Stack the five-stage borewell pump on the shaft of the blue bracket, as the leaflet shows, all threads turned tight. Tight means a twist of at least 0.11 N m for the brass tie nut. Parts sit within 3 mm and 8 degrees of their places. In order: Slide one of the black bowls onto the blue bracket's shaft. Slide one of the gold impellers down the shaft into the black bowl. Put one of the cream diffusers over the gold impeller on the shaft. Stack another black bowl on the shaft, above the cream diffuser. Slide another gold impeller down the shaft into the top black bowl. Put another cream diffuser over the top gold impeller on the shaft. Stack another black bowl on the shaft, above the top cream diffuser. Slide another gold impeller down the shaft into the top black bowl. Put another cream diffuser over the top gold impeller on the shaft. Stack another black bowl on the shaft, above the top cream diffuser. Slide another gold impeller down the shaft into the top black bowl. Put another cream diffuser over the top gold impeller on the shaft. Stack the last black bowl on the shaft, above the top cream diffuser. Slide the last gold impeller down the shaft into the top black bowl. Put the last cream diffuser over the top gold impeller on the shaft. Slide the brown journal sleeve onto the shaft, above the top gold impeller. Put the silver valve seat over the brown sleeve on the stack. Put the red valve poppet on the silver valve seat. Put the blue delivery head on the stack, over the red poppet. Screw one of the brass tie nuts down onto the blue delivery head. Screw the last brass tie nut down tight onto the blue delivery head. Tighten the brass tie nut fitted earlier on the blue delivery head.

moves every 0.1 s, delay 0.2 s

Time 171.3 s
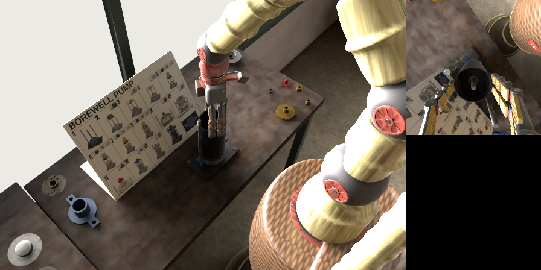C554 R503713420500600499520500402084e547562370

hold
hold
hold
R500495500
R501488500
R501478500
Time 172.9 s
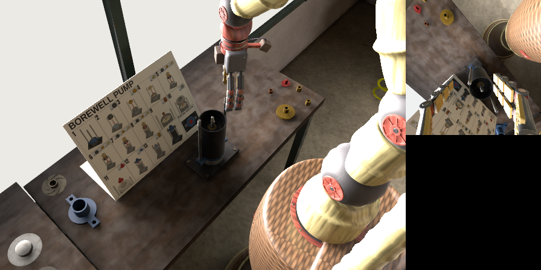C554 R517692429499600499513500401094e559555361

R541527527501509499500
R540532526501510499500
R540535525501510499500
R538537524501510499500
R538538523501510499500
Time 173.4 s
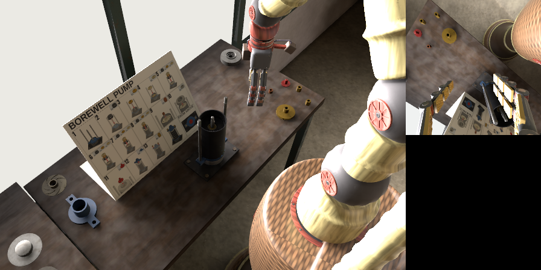C554 R536705443499600499496499400094e561559373

R537538524501510499500
R538538524501510499500
R537538523501510499500
R536536523502510499500
R534535521502509499500
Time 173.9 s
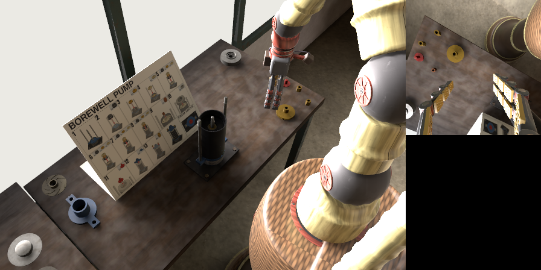C554 R555724456499600498479498402094e564570393

R530532518502508499500
R525527515501507499500
R519522512501506499500
R513518508
R507513503
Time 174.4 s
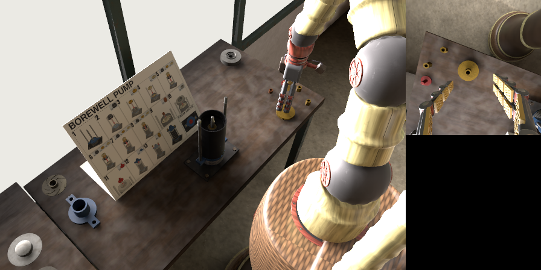C554 R570740466499600499465499406094e571582409

R504507500
R502502499
hold
hold
hold
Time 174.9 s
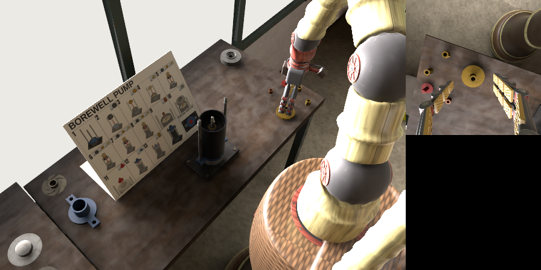C554 R573746468500600500464500407094e573587413

hold
R499498498
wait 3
R501504500500500500460
R501510500500500500460
R501516499500500500460
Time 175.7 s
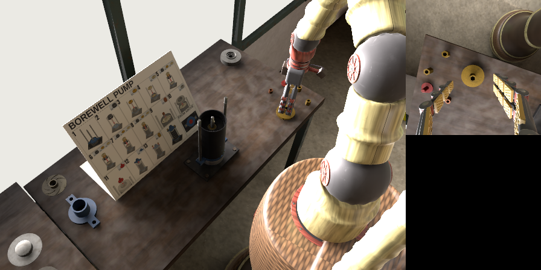C554 R573746468500600500464500407094e573587413

R501517499
R501514499501500500460
R500509500501500500460
R500504498501500500460
hold
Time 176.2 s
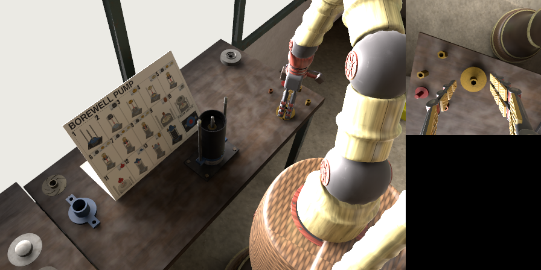C554 R573753469500600500464500407076e573592417

hold
hold
hold
hold
hold
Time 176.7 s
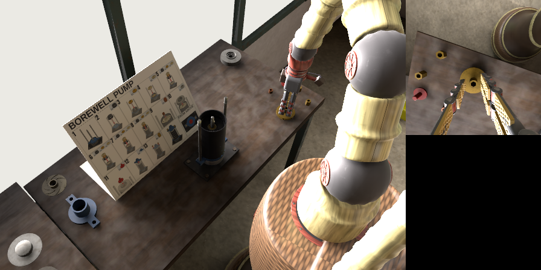C554 R573755468500600500464500407036e573593418

R500498499500500500464
hold
hold
hold
hold
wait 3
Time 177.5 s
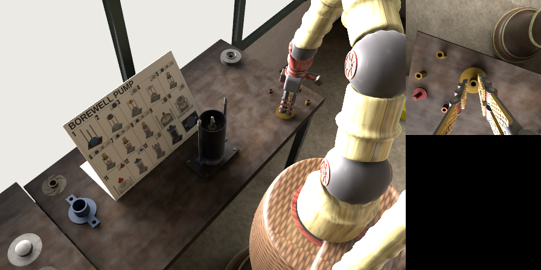C554 R573755468500600500464500407019e573593418

hold
hold
hold
hold
R500495499
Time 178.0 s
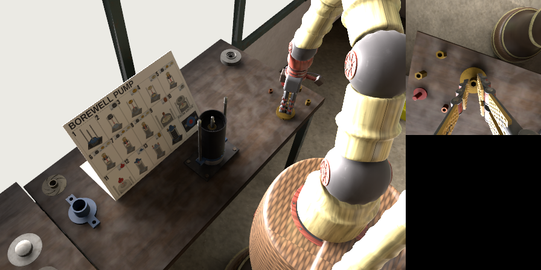C554 R573755468500600500464500407018e573593418

R500488499
R500477499
R499465498500502500500
R496454495500503500500
R490447492500505500500
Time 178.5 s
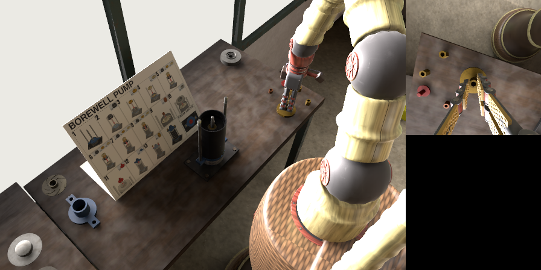C554 R573749468500600501464501407018e573590416

R485446489500505500500
R480451486499505500500
R476456483499505501500
R471460479499505501500
R468460477499505500500
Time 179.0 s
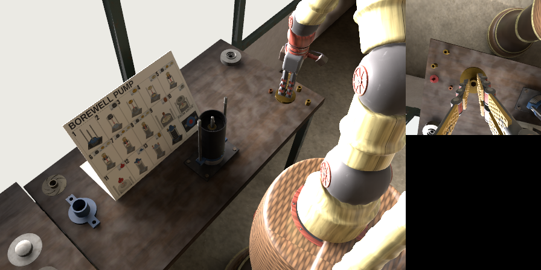C554 R568727464500600501457501410018e570574400

R464461474499505500500
R462462473499505501500
R462462473499506501500
R462461474499506501500
R462462473499506500500
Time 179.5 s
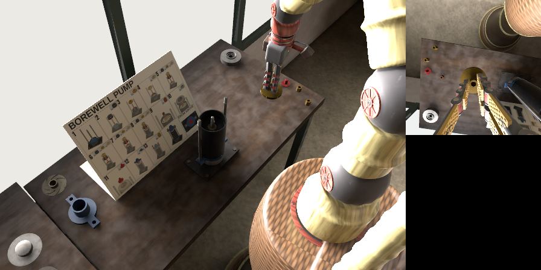C554 R549707452500600501448501415018e565563382

R462462473499505500500
R462463472499505501500
R463466474499505501500
R465472475499505501500
R466481476499505501500
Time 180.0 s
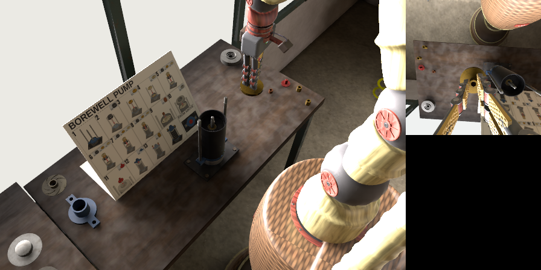C554 R530688439500600501440501420018e563555364

R465490476499504501500
R464499475499504501500
R462504474500504501500
R466511476500504501500
R474519481
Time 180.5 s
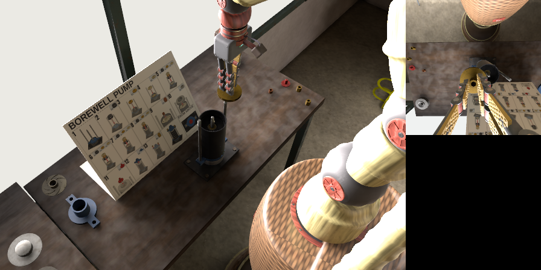C554 R513683426500600500434500425018e562553356

R484525488499501501500
R492527494
R498523498
R501516499
R501508500
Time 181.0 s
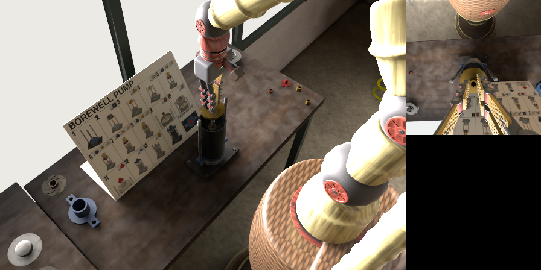C554 R503694419500600500432500427018e556555359

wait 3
R501498499
hold
hold
R502498500
hold
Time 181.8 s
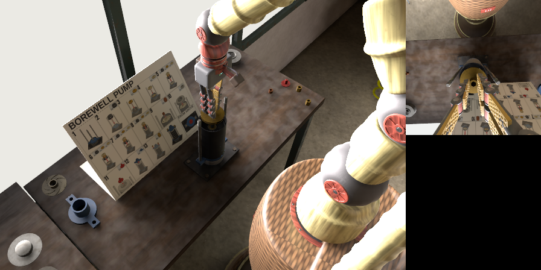C554 R503697419500600500432500427018e554557362

hold
hold
R501503500
R501508500
R501513500
R500514500
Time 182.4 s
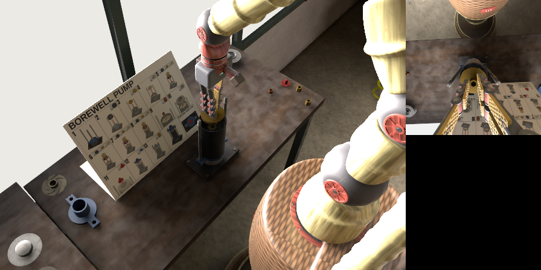C554 R503698420500600500432500427018e554557362

R501515499
R501515499
R501515499
R501514499
R501510499
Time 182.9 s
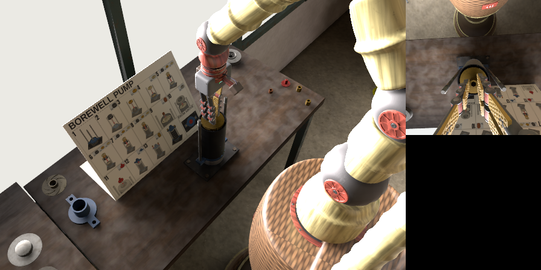C554 R503706420500600500432500427018e550560366

R501506500
R501502500
hold
R501499499
hold
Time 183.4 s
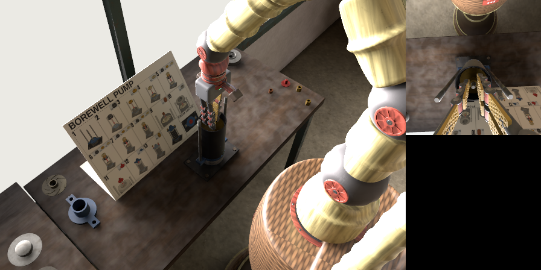C554 R503711420500600500432500427018e547562369

hold
R501499499500500500511
hold
hold
hold
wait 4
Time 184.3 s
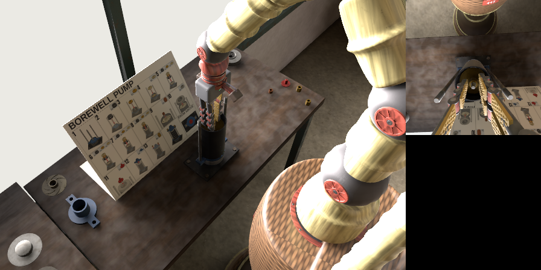C554 R503711420500600500432500427029e547562369

R501495500
R501488500
R501476500
R501464499
R500457499
R498455499
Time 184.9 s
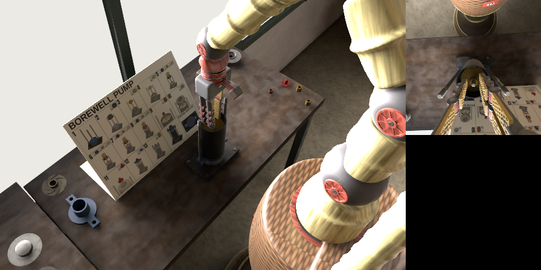C554 R503707420500600500432500427029e549560367

R490459498
R479465497
R467475494
R456485491
R448491489
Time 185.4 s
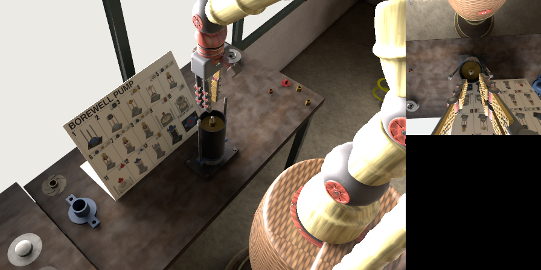C554 R499687419500600500432500427029e556554358

R444492489
R443492488
R442492488
R442492488
R442491489
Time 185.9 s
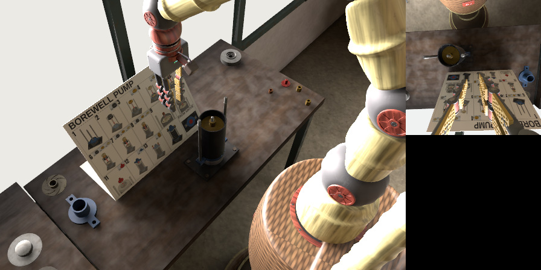C554 R473682414501600500432501427029e544556361

R442492488
R442492488
R442492489
R443492489
R443492489
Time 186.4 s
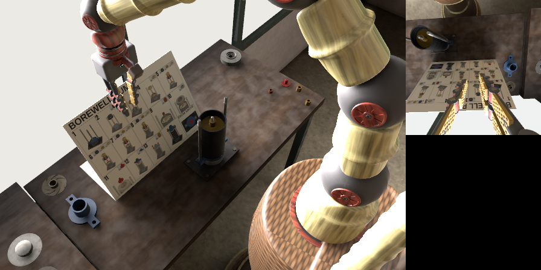C554 R443679407501600500432501427029e527562364

R443492489
R443494489
R444496489
R447504489
R449514490
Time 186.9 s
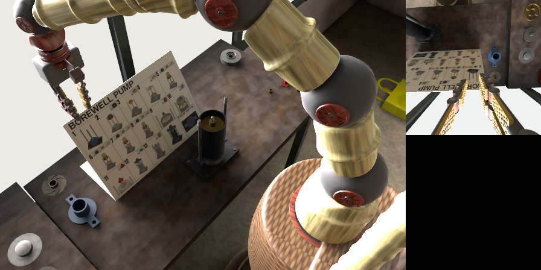C554 R414676401501600500432501427029e507573365

R451525490
R453532491
R457535492
R463536493
R472537495
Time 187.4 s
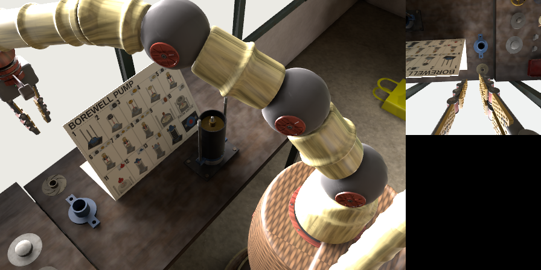C554 R387684395501600500432501427029e486593366

R482541496
R492545499
R498552500
R502556501
R503559501
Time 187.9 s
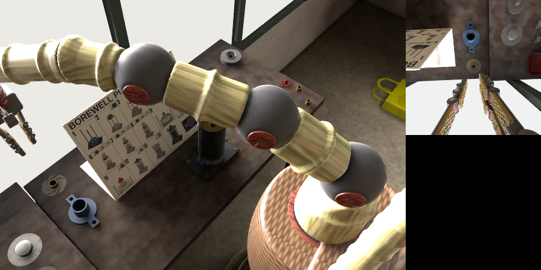C554 R373705392501600500432500427029e474613366

R503556501
R503551501
R502542501
R502534501
R502524500
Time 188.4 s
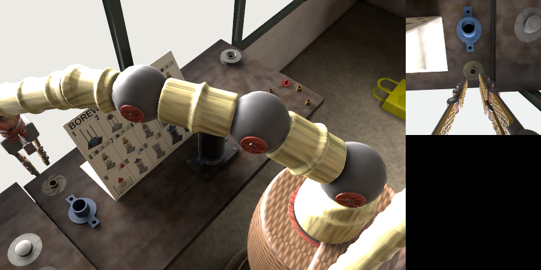C554 R373731392501600500432500427029e469627367

R503516500
R503508500
hold
hold
hold
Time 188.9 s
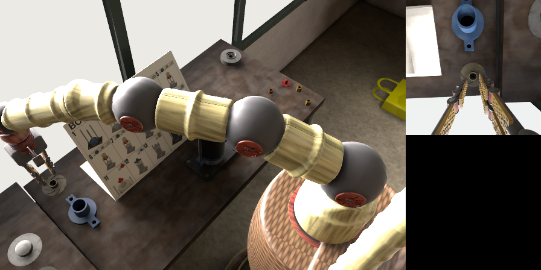C554 R373746392501600500432500427029e468635368

R502498500
hold
hold
hold
R503497501
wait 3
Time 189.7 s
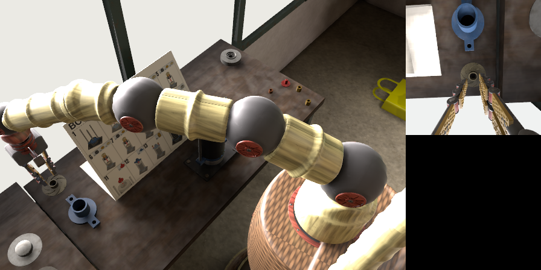C554 R373746393500600500432500427029e468635368

R502503499500500500513
R503508499
R503513498
R503513499500500501500
R503514499
R503513500
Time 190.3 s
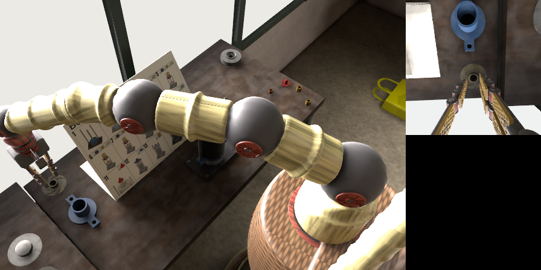C554 R374749392500600500432500427033e468637368

R502511500
R502508500
R502503500
R502500500
hold
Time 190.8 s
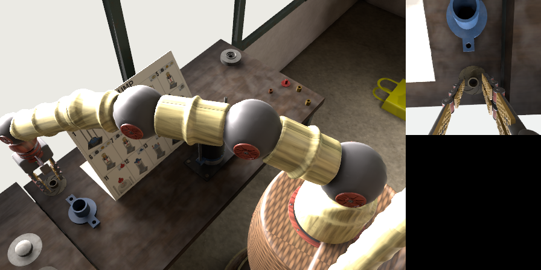C554 R374756392500600500432500427042e467641368

hold
R502498500500500500460
R502498500500500500460
R502498500500500501460
hold
R502497500500500500460
hold
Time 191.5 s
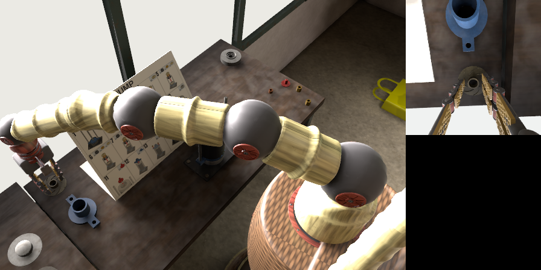C554 R374757392500600500432500427040e467641368

hold
hold
hold
hold
R502497500
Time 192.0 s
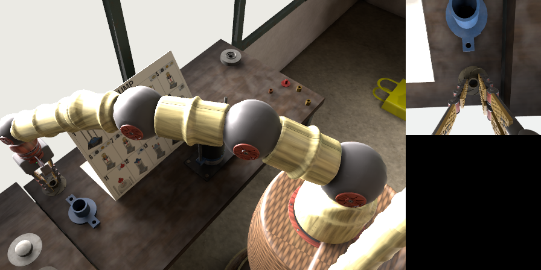C554 R374757392500600500432500427025e467641368

R502491500
R502482500
R502469500
R502458500
R502448500
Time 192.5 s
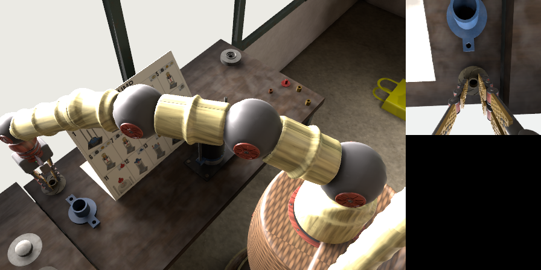C554 R374754392500600500432500427025e467639368

R502442500
R502439500
R502438500
R502438500
R502439500
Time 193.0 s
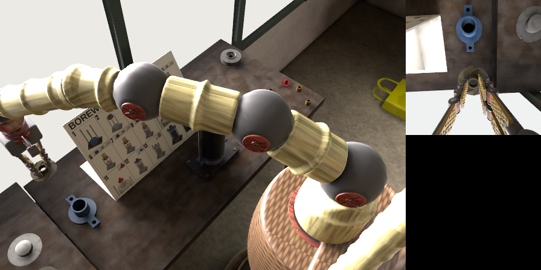C554 R374730392499600500432499427025e471623367

R506443501
R510447502
R520451504
R530455505
R539457507
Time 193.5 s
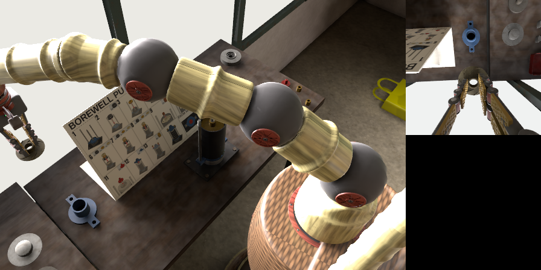C554 R375701393499600500432499427025e476608366

R544459508
R547462509
R548467510
R549478510
R552488511
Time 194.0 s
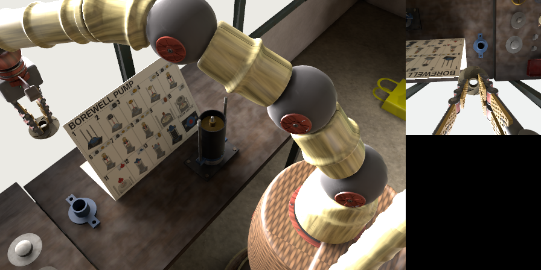C554 R393681396498600500432499427025e493585365

R556498511
R558500512
R560503512
R560504512
R559505511
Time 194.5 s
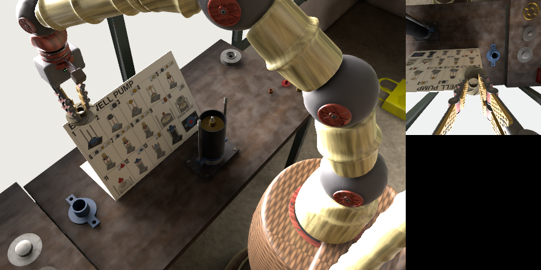C554 R419676402499600500432499427025e513570365

R558505512
R559505512
R559505512
R560505511
R559505512
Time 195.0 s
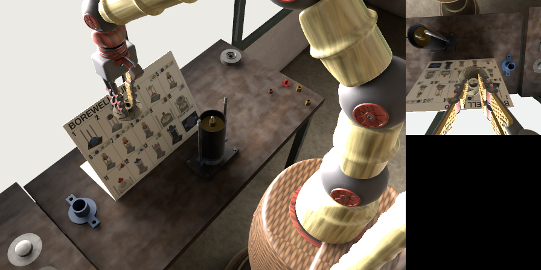C554 R448679408499600500432499427025e531561363

R559505512
R558505512
R558505511
R555505511
R549506510
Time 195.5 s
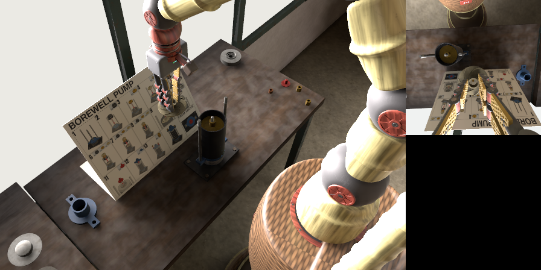C554 R478682414499600500432499427025e548556360

R541509509
R531516506
R521523504
R512526502
R506525501
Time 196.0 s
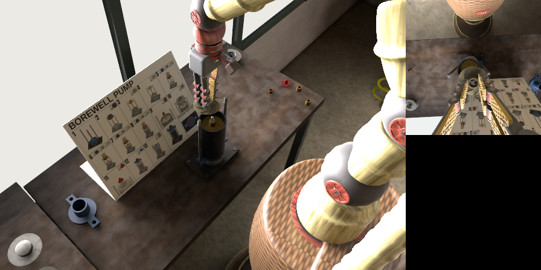C554 R499686419499600500432499427025e557554357

R502519500
R501512500
R501505499
R501500500500500500500
hold
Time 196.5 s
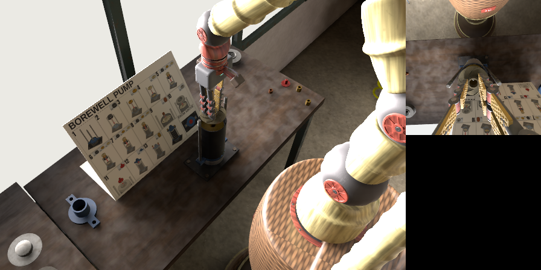C554 R503699420500600500432500427025e553557362

hold
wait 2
R501499499
R500499499
hold
hold
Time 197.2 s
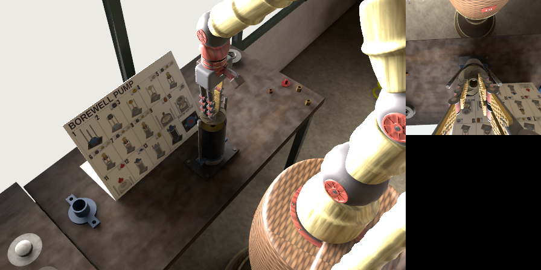C554 R503699420500600500432500427025e553557363

hold
R501505499
R501511499
R501516499501500500500
R501515500
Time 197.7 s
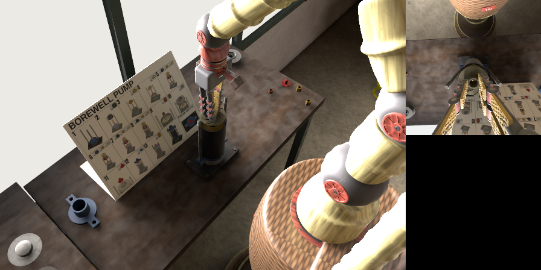C554 R503700420500600500432500427025e552558363

R502514499
R502512500
R501510500
R501507500
R501503499
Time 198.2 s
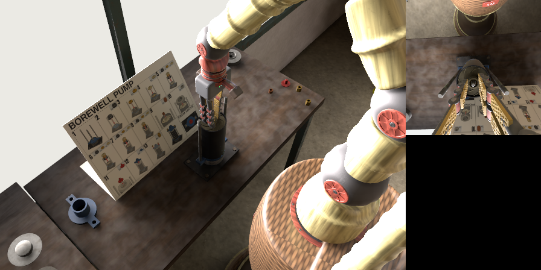C554 R503709420500600501432500427025e549560367

R501500499
hold
hold
R501500499501500500510
R501500499501500500509
hold
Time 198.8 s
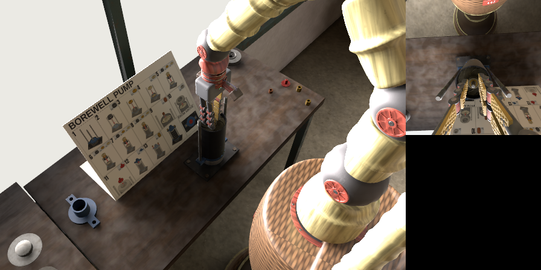C554 R503710420500600500432500427025e548561368

hold
hold
hold
R501495500
R501489500
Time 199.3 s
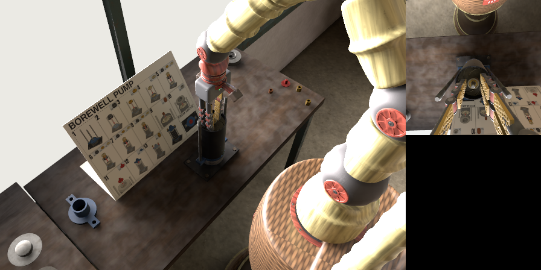C554 R503711420500600501432501427034e548561368

R501478500
R501466499
R502458500
R503455502
R507460507
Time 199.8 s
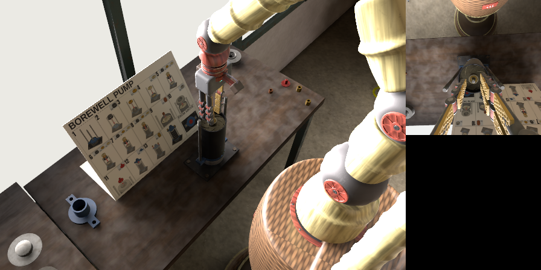C554 R503701420500600502432501427034e552558364

R511467514
R518477523
R525485530499500499500
R530491534
R530495535
